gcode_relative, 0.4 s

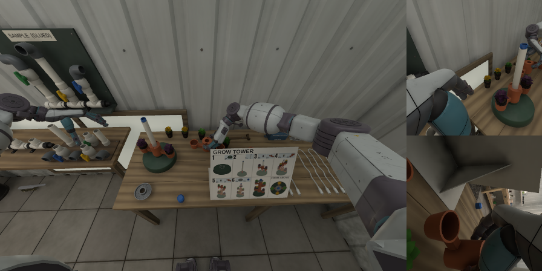R 662 -54 111, 18 64 -75, -96 26 -1, 51, tips 22 21 153, 30 93 155, 6 93 155. L 613 540 282, -21 -38 -90, -87 50 0, 119, tips 22 14 152, 30 -130 154, 6 -130 154. Base. Camera 133 -3 785, 66 -2 -75, -4 -100 0

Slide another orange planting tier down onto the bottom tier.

T1 G91 G1 X-0.1 Y4.3 Z6.9 A0.0 B0.0 C-0.5 S36.2
